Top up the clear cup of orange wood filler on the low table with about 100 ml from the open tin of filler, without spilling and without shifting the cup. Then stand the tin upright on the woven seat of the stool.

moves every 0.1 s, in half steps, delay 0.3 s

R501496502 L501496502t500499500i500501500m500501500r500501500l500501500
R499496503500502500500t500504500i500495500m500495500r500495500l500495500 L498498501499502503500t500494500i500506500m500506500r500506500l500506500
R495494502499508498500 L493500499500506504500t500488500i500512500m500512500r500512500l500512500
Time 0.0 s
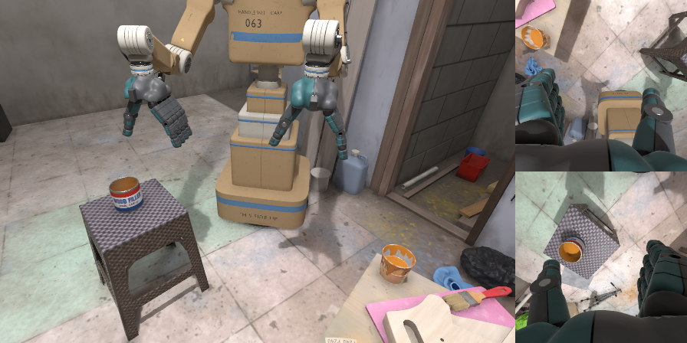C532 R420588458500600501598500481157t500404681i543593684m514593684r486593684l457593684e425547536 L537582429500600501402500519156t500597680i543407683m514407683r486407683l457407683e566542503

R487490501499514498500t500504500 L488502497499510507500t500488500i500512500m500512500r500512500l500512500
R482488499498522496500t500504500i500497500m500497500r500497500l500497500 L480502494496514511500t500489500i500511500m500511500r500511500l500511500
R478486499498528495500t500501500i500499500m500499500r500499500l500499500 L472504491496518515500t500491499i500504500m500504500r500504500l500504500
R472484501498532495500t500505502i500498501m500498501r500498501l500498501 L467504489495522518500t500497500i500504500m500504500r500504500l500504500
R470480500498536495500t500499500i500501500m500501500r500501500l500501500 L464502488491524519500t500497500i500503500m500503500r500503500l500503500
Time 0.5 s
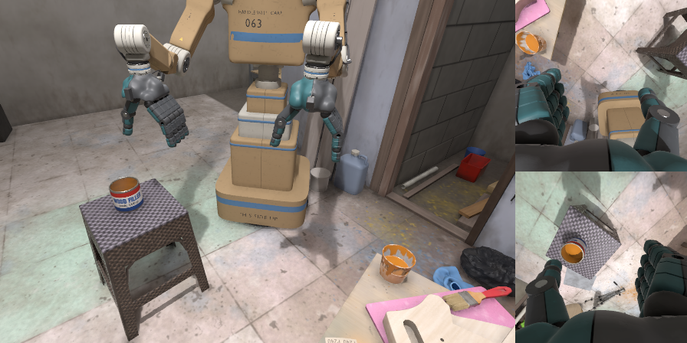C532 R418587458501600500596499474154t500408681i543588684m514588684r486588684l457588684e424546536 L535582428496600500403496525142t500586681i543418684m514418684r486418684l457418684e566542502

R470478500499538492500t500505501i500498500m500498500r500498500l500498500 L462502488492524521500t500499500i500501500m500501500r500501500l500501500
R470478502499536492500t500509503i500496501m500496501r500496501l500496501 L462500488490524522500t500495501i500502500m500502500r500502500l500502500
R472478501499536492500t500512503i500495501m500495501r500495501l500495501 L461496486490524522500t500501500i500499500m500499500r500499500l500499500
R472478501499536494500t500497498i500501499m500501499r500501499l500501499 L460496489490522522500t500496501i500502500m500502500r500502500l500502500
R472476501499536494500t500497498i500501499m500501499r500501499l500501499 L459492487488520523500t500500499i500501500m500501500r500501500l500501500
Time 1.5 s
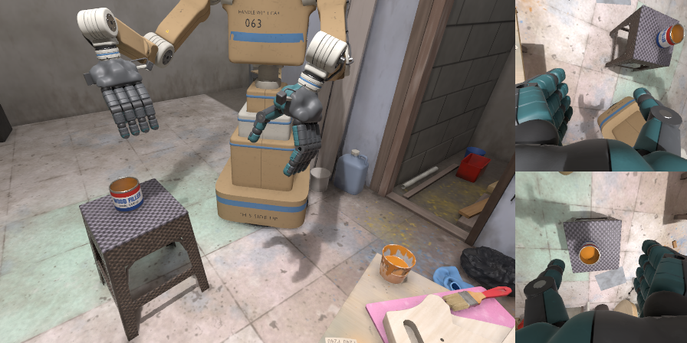C532 R403578457512599493558488420146t500413682i543585684m514585684r486585684l457585684e408538539 L513583420458591494429471565127t500577681i543425684m514425684r486425684l457425684e567541502

R476470504500536491500 L467478484483514525500
R476468504500536491500 L469478483483512525500
R476468504501534488500 L470474481480510524500
R476466504501534488500 L473472479479508522500
R476466506501536488500 L475470478477508523500
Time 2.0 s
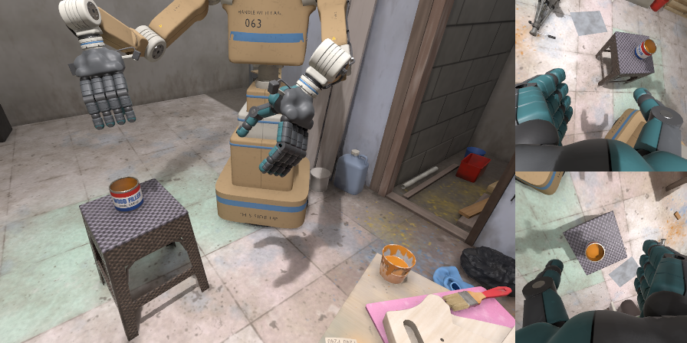C532 R395571457517598489526485405150t500411681i543586684m514586684r486586684l457586684e400533542 L502579416438578489447469579127t500578681i543425683m514425683r486425683l457425683e568540501

R476464506501536488500 L476466476476506526500
R476464506501534488500 L480464474476504526500
R476462506501534488500 L485464472476502524500
R479462507503534488500 L489462470475498522500
R479460507503534488500 L494462466477494521500
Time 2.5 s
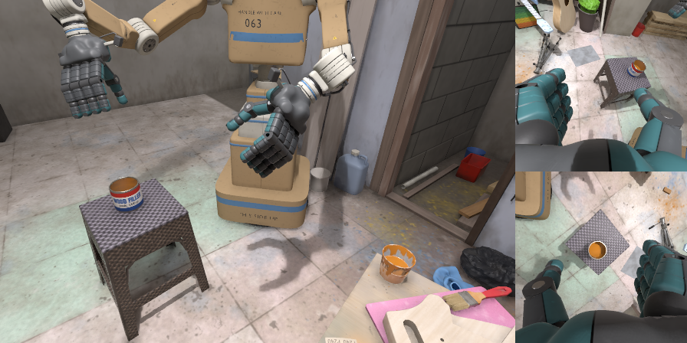C532 R388562458524596483488486402150t500411681i543586684m514586684r486586684l457586684e391526545 L493571408420557480461476589128t500578680i543425684m514425684r486425684l457425684e570540501

R479460507503534488500 L499462463477492521500
R480460509503534488500 L507460462474490520500
R480460509502534486500 L513462459473488518500
R480460509502532486500 L515466460477486517500
R484464507503526488500 L518470466481486513500
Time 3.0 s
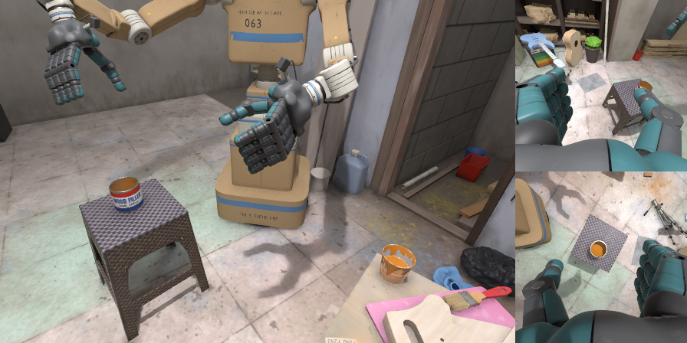C532 R381552459528593478455492411150t500411681i543586684m514586684r486586684l457586684e386520548 L491561397412534466461490591128t500578680i543425684m514425684r486425684l457425684e571539500

R490472507502520490500 L517478473486488508500
R494478507500514496500 L514484483490492507500
R498486505501508497500 L509488491493494505500
hold
hold
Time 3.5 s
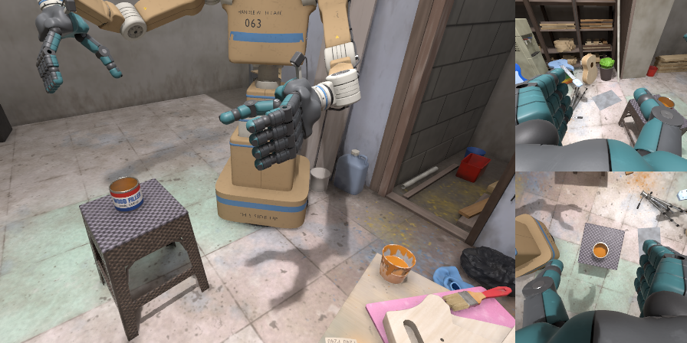C532 R377545461532591473436500423150t500411681i543586684m514586684r486586684l457586684e382515551 L495555388414520454453499588128t500579680i543425684m514425684r486425684l457425684e572539500

hold
R503496501498500501500
hold
hold
R502500504 L502502504
R502510504e507514486 L502510504e491502491
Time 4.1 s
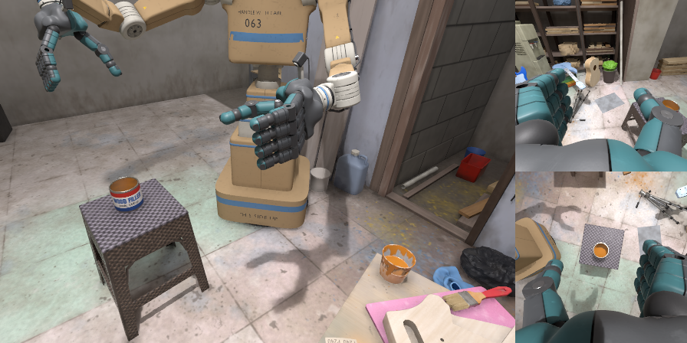C532 R377544461532591473435500424150t500411681i543586684m514586684r486586684l457586684e381515551 L496554387414518452451500587128t500579680i543425684m514425684r486425684l457425684e572539500

R503520503e504526485 L502520504e493518490
R503530503e504534485 L502530504e496530491
R502534504500500500500e502538486 L502534504e496536491
R502542504e503544488 L502540505e496540491
R502548504e503548488 L502548505e493540490
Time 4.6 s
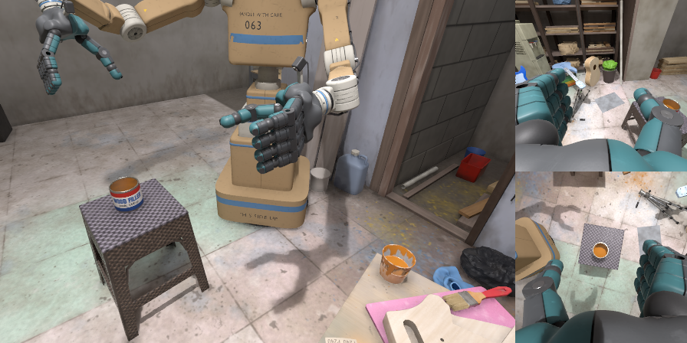C532 R377548461532591473435500424150t500411681i543586684m514586684r486586684l457586684e381519552 L495559387414518452451500587128t500579680i543425684m514425684r486425684l457425684e572544500

R503544501e503546488 L502544504e495538489
R503540501500500500500e502544486 L502540504e495540489
R503536503e501544487 L503536503e496540491
R502534504e501542487 L503536503502500499500e498540490
R501536502e501542487 L502536504e498542490
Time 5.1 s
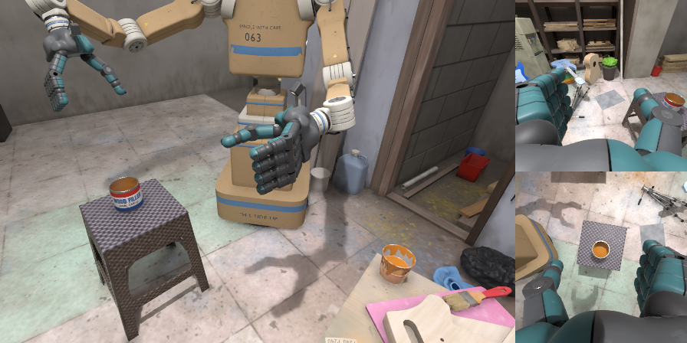C532 R377560461532591473435500424150t500411681i543586684m514586684r486586684l457586684e380529552 L495571387414518452451500587128t500579680i543425684m514425684r486425684l457425684e572555500

R503538501e501544487 L500538504e496544491
R503538503e499544487 L502538504e496544491
R502538504e500544489 L503538503e498544490
R502536504e499542487 L503536503e498544490
R502538504e499544487 L502540504e496544491
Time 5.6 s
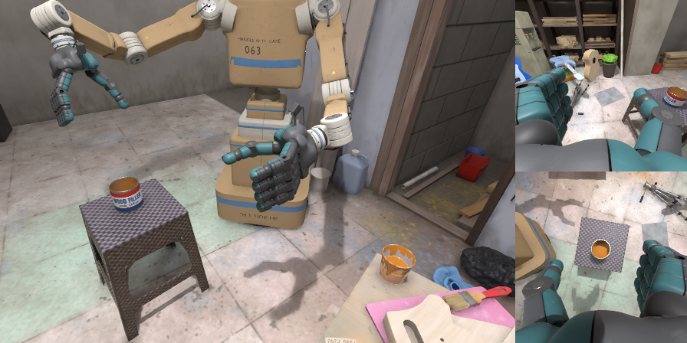C532 R377571460532591473435501424150t500411681i543586684m514586684r486586684l457586684e378540553 L495582387414519452451499587128t500579680i543425684m514425684r486425684l457425684e573569500

R501538502e499544487 L501536502e496544491
R501536502e499544487 L501536502e498546490
R503536503e499544487 L502536504e498548490
R502536504e497544488 L502536504e499546492
R501538502e497544488 L502536504e499546492
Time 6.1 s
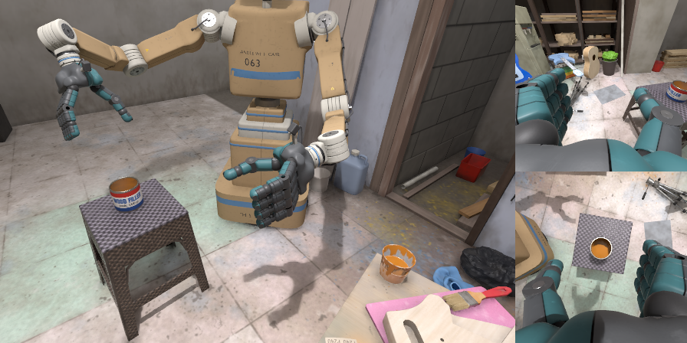C532 R377584461532591473435501424150t500411681i543586684m514586684r486586684l457586684e375553554 L496595387414519452451500587128t500579680i543425684m514425684r486425684l457425684e575586499

R501538502e499544487 L501538502e498546490
R502538504e497544488 L501538502e498548490
R502536504e496544491 L501536502e499548492
R502538504e496544491 L502536504e499548492
R502534504e497542488 L502534504e500546491
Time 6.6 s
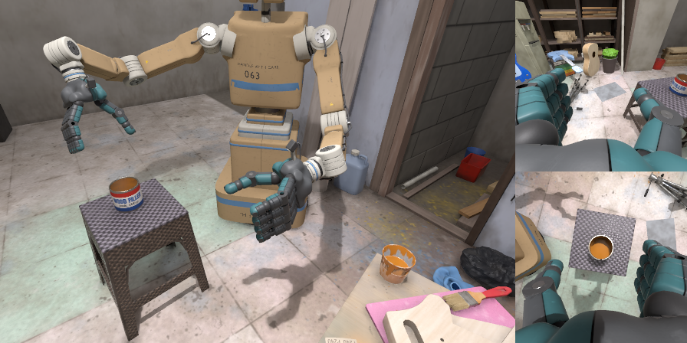C532 R377595461532591473435501424150t500411681i543586684m514586684r486586684l457586684e372563555 L496606387414519452451499587128t500579680i543425684m514425684r486425684l457425684e576601498

R501536502e496542491 L503536501e500546489
R501536502e496542491 L501534502e500546489
R502536504e496542491 L501536502e499548492
R502532504e494538492 L501530502e500546491
R501526502e494534492 L501526502e501546488
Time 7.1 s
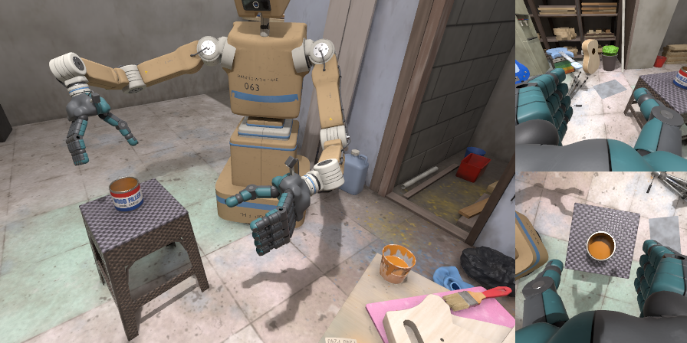C532 R377606461532591473435501424150t500411681i543586684m514586684r486586684l457586684e369572556 L496617387414519452451499587128t500579680i543425684m514425684r486425684l457425684e578615498

R503518501e494530492 L501518502499500503500e501544488
R502510504e496522491 L501510502e500528491
L501498502498500501500e497510493
hold
hold
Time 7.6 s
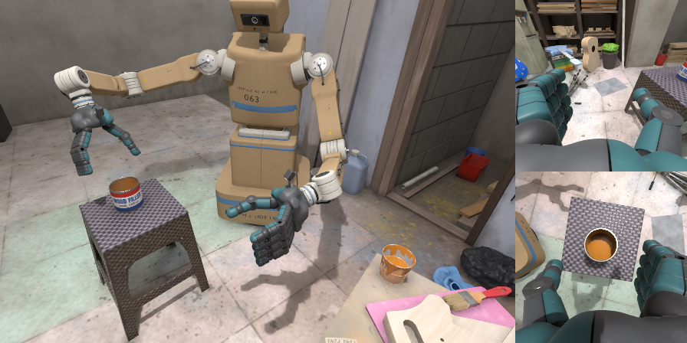C532 R377614461532591473435501424150t500411681i543586684m514586684r486586684l457586684e366577558 L496625387414518452451499587128t500579680i543425684m514425684r486425684l457425684e579626496

R501498502
R501498502
hold
R506506499498500501500t500505500i500494500m500494500r500494500l500494500 L503498501500502500500
R515520495t500511500i500489500m500489500r500489500l500489500 L504498500500504500500
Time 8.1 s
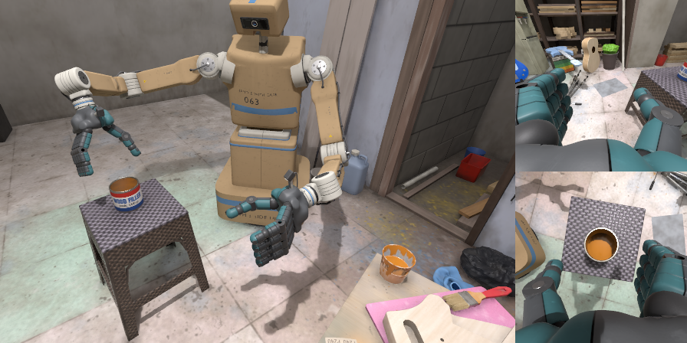C532 R377615461532591473435501424150t500411681i543586684m514586684r486586684l457586684e365577558 L495625387414518452451500587128t500579680i543425684m514425684r486425684l457425684e579627496

R524538490i500489500m500489500r500489500l500489500 L505498498500508500500
R530552484t500510499i500491499m500491499r500491499l500491499 L505498498500510500500
R532558484t500501500i500501500m500501500r500501500l500501500 L505498496500510500500
R531558482498502501500t500506501i500498500m500498500r500498500l500498500 L504498498500512500500
R526552484t500502500 L504496498500512500500
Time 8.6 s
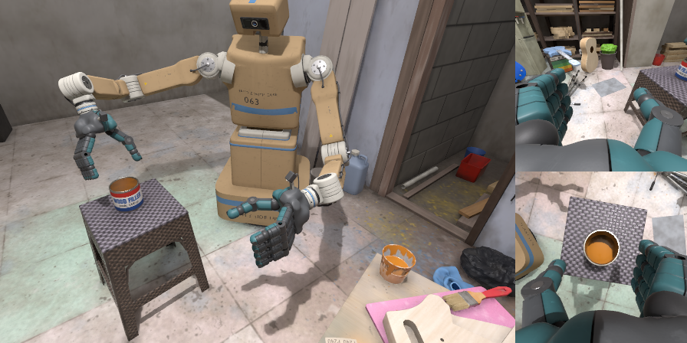C532 R380619459532591473435500424133t500418681i543577684m514577684r486577684l457577684e367581557 L496625387413518455454500589128t500579680i543425684m514425684r486425684l457425684e580626495

R521542488t500504500 L505496498500510500500
R514530492t500508500i500496500m500496500r500496500l500496500 L505498498500510500500
R508520494t500498500i500501500m500501500r500501500l500501500 L505496498500508500500
R505508498t500504500i500498500m500498500r500498500l500498500 L504496498500504500500
Rt500498499i500501500m500501500r500501500l500501500
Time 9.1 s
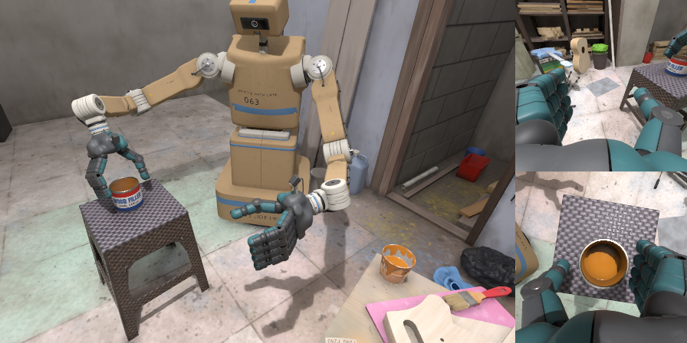C532 R387635454532591472434500425124t500424681i543573684m514573684r486573684l457573684e372595553 L497625386408518464463500593128t500579680i543425684m514425684r486425684l457425684e580621489

hold
Rt500498499
hold
hold
L502496504
R502492504
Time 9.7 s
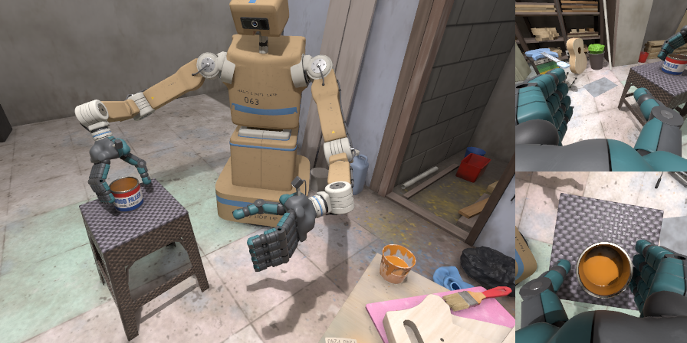C532 R388638453532591472434499425122t500425680i543573684m514573684r486573684l457573684e374597552 L497625385407518467467500594128t500579680i543425684m514425684r486425684l457425684e580619487

L502494504
hold
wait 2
Rt500505500i500496500m500496500r500496500l500496500
Rt500511500i500490500m500490500r500490500l500490500
Rt500512500i500489500m500489500r500489500l500489500
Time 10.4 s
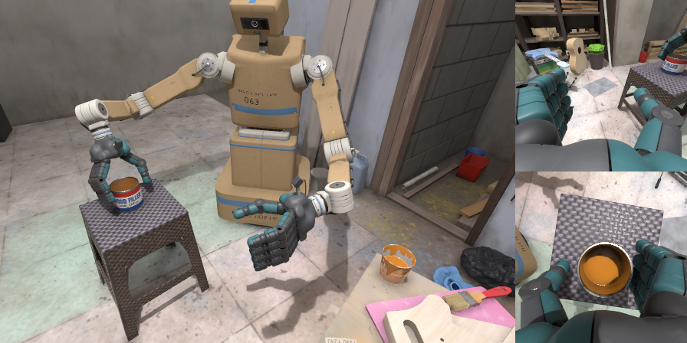C532 R388638453532591472434499425122t500425680i543573684m514573684r486573684l457573684e374597552 L497625385407518467467500594128t500579680i543425684m514425684r486425684l457425684e580619487

Rt500512500i500489500m500489500r500489500l500489500
Rt500512500i500489500m500489500r500489500l500489500
Rt500512500i500489500m500489500r500501500l500489500
Rt500504500i500497500m500497500r500501500l500497500
Ri500502500m500502500r500502500l500502500
Rt500506500i500500499m500499500r500499500l500500499
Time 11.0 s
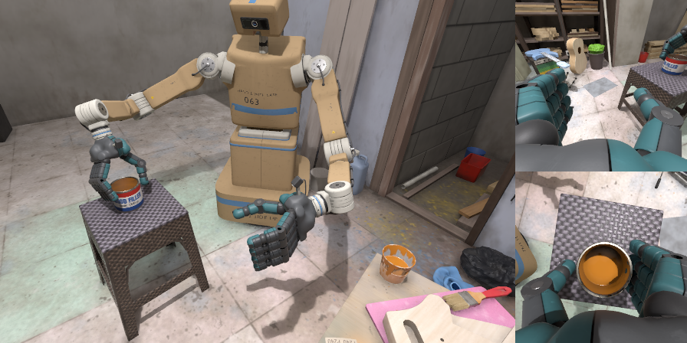C532 R388638453532591472434499425097t500437680i543560684m514560684r486560684l457560684e374597552 L497625385407518467467500594128t500579680i543425684m514425684r486425684l457425684e580619487

Rt500511500i500497500m500497500r500496500l500497500
R501490502
R504480498t500513499i500493500m500493500r500492500l500493500
R510470489m500492500
R522462475r500491500
R538460462500504500500
R556460443500510500500
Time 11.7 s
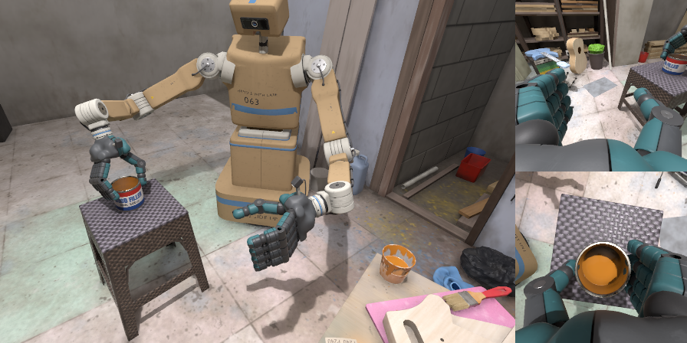C532 R388637453532591472434500425088t500443680i543557684m514557684r486557684l457557684e373597552 L497625385407518467467500594128t500579680i543425684m514425684r486425684l457425684e580619487

R568466431500512500500
R572474426500514500500
R572478426498516501500
R573482428498516501500
R576484429498516501500
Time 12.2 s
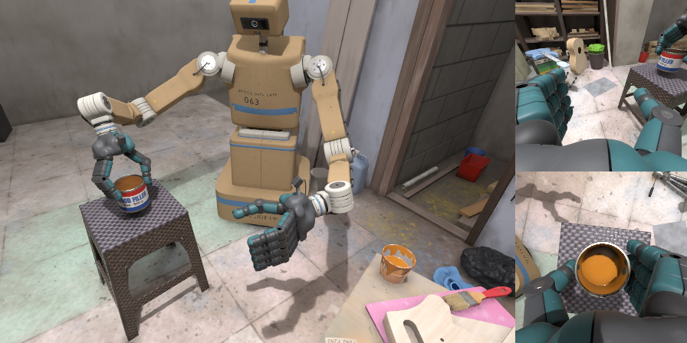C532 R399628440530591470430500429088t500443680i543556684m514556684r486556684l457556684e382600536 L497625385407518467467500594128t500579680i543425684m514425684r486425684l457425684e580619487

R576486429498516501500 L501496502
R579488430498516501500
R578490433498518501500
R580490434498518501500
R581490436498516501500
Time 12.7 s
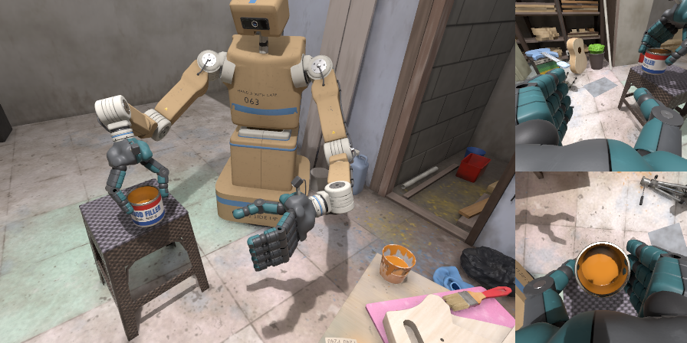C532 R421625418525591466419500441088t500443680i543556684m514556684r486556684l457556684e407604511 L497625385407518467467500594128t500579680i543425684m514425684r486425684l457425684e580619487

R584492437498514501500
R583494440498514501500
R586494442498514501500
R586494447496512500500
R589494450496510500500 L489498500
